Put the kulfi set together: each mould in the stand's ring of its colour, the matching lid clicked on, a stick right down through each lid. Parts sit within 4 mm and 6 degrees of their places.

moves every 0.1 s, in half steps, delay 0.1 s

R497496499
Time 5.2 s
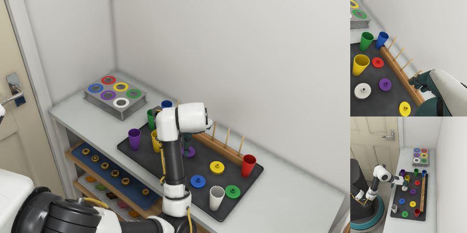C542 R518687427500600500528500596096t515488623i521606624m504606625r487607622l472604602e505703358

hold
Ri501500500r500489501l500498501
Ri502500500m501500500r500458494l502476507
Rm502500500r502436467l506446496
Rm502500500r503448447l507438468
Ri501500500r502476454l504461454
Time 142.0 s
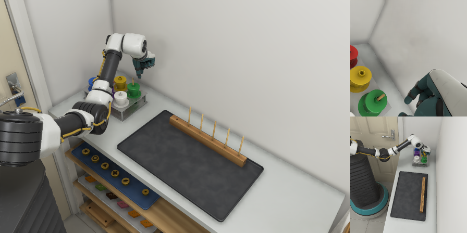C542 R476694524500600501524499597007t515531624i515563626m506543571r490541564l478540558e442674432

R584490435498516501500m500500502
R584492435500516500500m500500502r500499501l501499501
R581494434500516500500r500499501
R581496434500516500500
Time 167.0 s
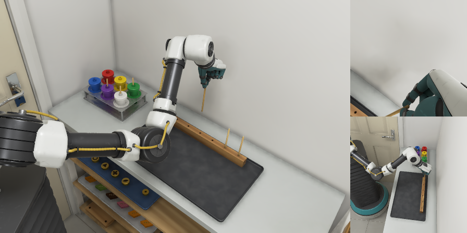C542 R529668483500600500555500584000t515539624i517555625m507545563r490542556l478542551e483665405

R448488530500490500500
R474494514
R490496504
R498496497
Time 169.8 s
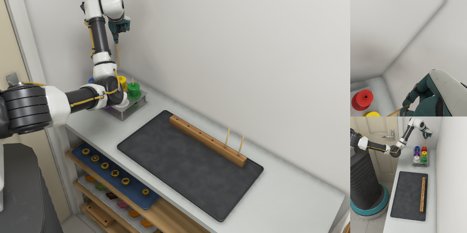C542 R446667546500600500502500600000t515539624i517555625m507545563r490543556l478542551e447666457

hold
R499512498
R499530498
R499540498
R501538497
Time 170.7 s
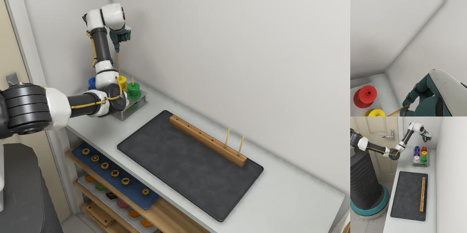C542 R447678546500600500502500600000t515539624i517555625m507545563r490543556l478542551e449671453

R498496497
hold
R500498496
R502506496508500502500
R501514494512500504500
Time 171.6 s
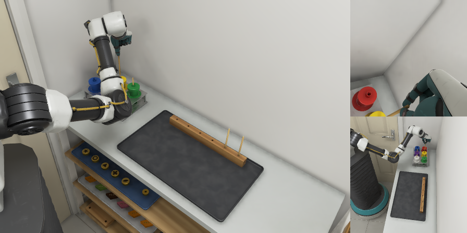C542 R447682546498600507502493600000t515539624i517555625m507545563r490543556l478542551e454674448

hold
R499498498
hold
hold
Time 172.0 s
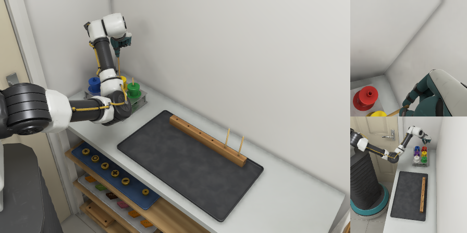C542 R447683546498600507503494600000t517539624i517555625m507545563r490543556l478542551e454674447

R498514497
R498536497
R498558497
R499570498
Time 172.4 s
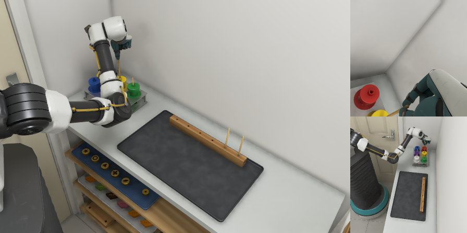C542 R447689546498600507502493600000t517539624i517555625m507545563r490543556l478542551e454677445

R501570497
R500558496
R498540497
R498526497t501507498i501493498
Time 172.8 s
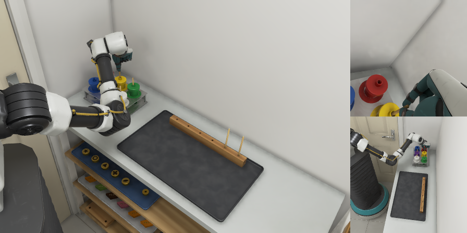C542 R447704546498600506503494600000t517539624i517555625m507545563r490543556l478542551e453681441

R501514497t500502499i500498499
Rt500499500i500501500
Rt500497500i500503500
Rt500495500i499505500
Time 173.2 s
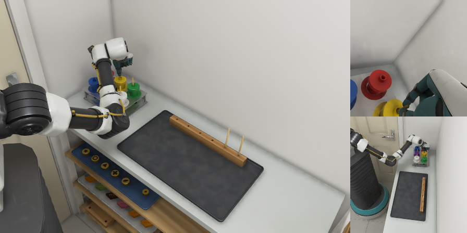C542 R447707546498600506503494600000t516538624i516556625m507545563r490543556l478542551e453682441

Rt500494500i499506500m500498503r500498503l501498503
Rt499495500m500499503r501497504l501497504
R496492498m500499507r500498506l500499504
R496470498496500498500m500500504l500499502
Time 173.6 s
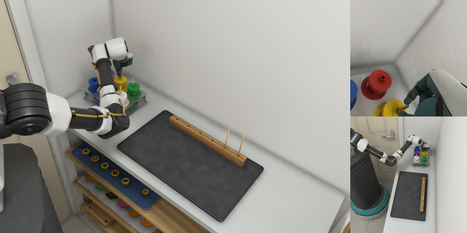C542 R447707546498600506503494600006t516532624i516562625m507544566r490541559l479540554e453682441

R496448500493500497500r500500502l500500502
R486446509492500498500m500500502r500500502
R476458515492500498500r500500502l501500502
R481472512m500500502r500500502
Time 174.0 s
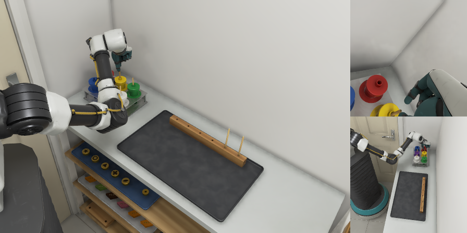C542 R445698547499600502503498600007t515531624i516563625m507544570r490540563l478540556e447678448

R492488503499500498500m499500502r500500502l500500502
Rm499500502r500500502l500500502
Rm500500502
Rm500500502
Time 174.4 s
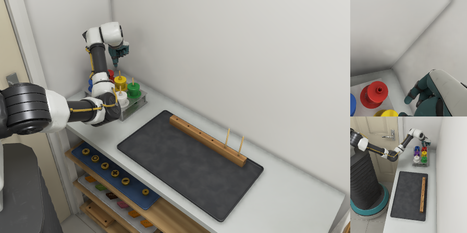C542 R444696548500600500502500600007t515531624i516563625m506543572r490540565l478540559e446678449

hold
B499499497
B495495487
B488489474
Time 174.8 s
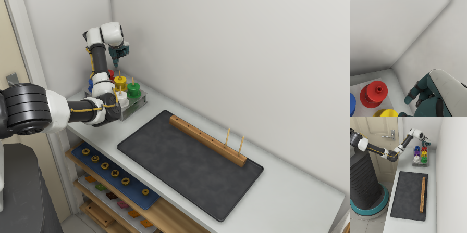C542 R444696548500600500503500600007t515531624i516563625m506543574r490540566l478540559e446678449

B482484460
B477480449
B473477440
B470475433
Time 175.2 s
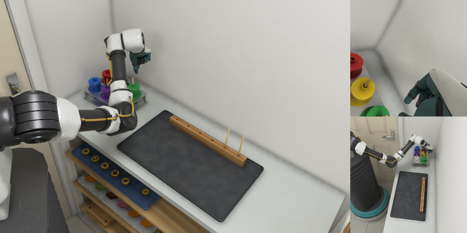C542 R479696532500600500516500599007t515531624i516563625m506543574r490540566l478540559e470678429

B469474429
B469474430
B469475433
B472476437
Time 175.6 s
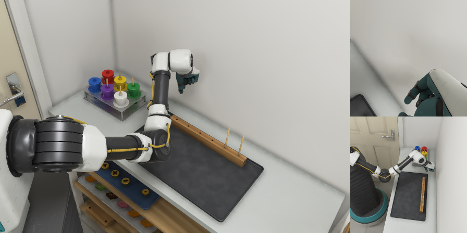C542 R525696497500600500537500593007t515531624i516563625m506543574r490540566l478540559e495678399

B476479445
B480483455
B486488468
B492493482
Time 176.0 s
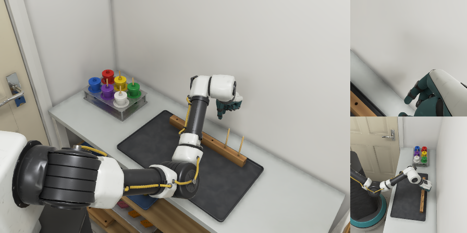C542 R552696467500600501550500587007t515531624i516563625m506543574r490540566l478540559e506678380

hold
hold
hold
hold
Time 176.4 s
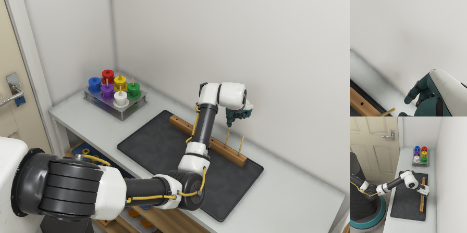C542 R557696461500600500553500585007t515531624i516563625m506543574r490540566l478540559e508678375

hold
hold
hold
hold
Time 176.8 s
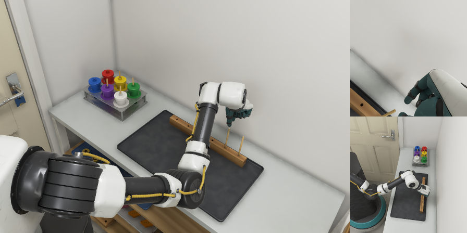C542 R558696461500600500553500585007t515531624i516563625m506543574r490540566l478540559e509678375

hold
R500504500
R503512501
R502514499
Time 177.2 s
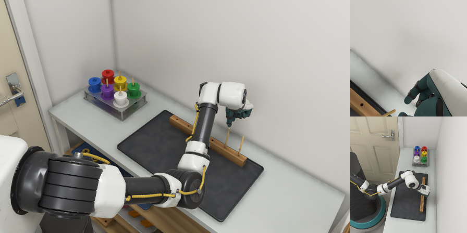C542 R558697461500600500553500585007t515531624i516563625m506543574r490540566l478540559e508678375

R499510498
R497504499
hold
R496496498
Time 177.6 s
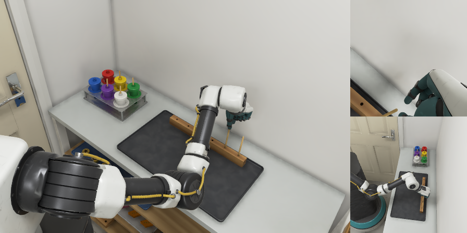C542 R558700462500600500552500585007t515531624i516563625m506543574r490540566l478540559e508678375

hold
R496500498
R494514499
R490530499t500499500
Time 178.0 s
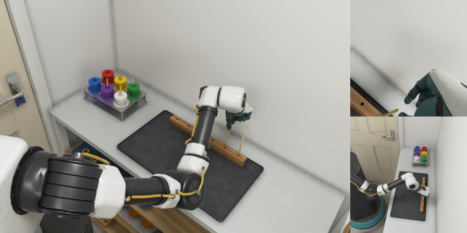C542 R558702461500600500553500585007t515531624i516563625m506543574r490540566l478540559e508679374

R493534500t500503499i500496499
R494528499t500503500i500496500
R496516498i500496500
Ri500497501
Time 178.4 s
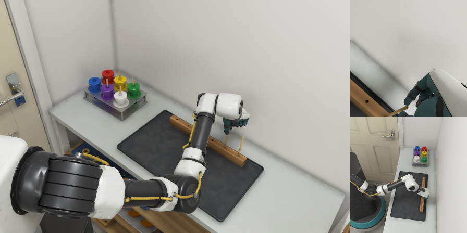C542 R557709462500600500553500585003t515534624i516559625m506543574r490540566l478540559e506682373

R499496498t499503500i500496500
Ri501495500
R497496499t500503501i501494500
Rt500503501
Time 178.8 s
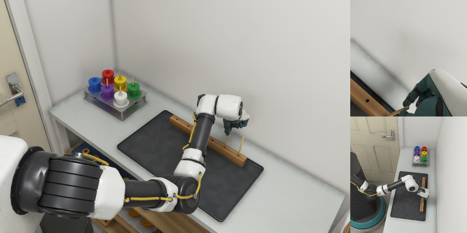C542 R557709462500600500553500585000t515536624i516555626m506543574r490540566l478540559e506682373

Rt501500500i500497499
Rt501504498i501494498
Rt501509496i501491496m500500497r500500497l501500498
Rt501514495i501492496
